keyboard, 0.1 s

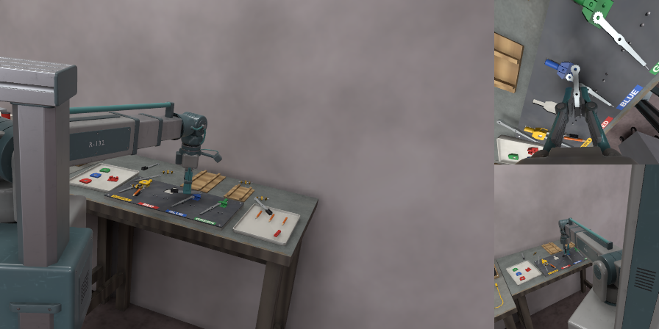R -133 554 1348, 0 100 0, 17 0 -99, 10. Base. Camera 607, 4 31 95, 99 -13 0

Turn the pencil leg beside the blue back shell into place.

> d3 s3 q7 x3
